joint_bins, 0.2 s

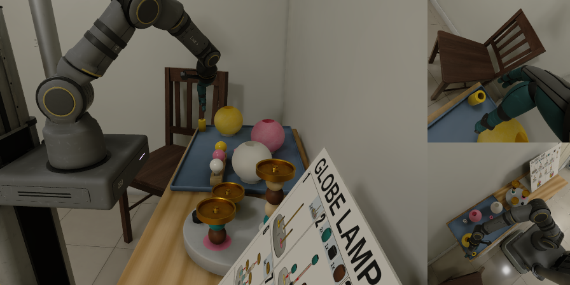R joints -14 37 44 97 9 32 -62, 306 422 112, 0 -1 -100, -22 97 -1, 79, tips 13 -6 105, 18 85 105, 3 85 105. Torso joints 505. Base. Camera 479 -659 410, -12 92 -38, 99 12 -3

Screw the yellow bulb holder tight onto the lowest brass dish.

120 142 126 121 122 125 123 248 128 128 128 128 128 128 128 128 128 128 128 128 128
